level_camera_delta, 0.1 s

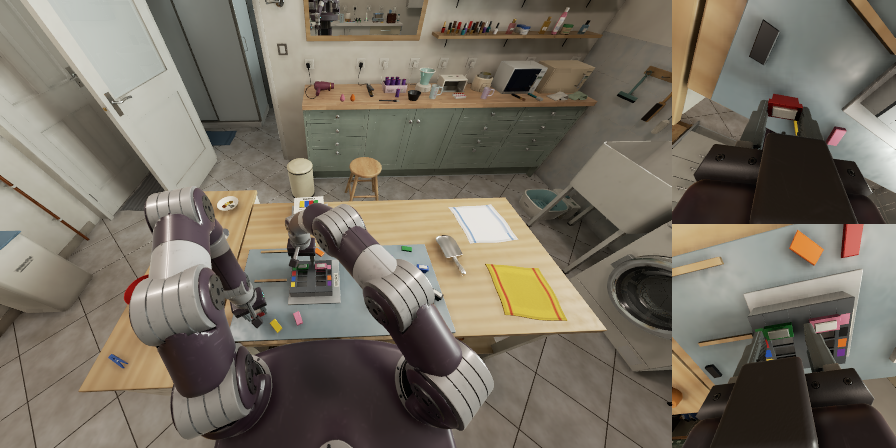R -121 755 454, -1 100 0, 100 1 3, 56. L -273 794 269, 0 100 0, 89 0 45, 44. Base. Camera 858, 0 76 65, 100 0 0

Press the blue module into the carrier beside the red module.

R551487500500502500500 L507471507500506500489 B500500500
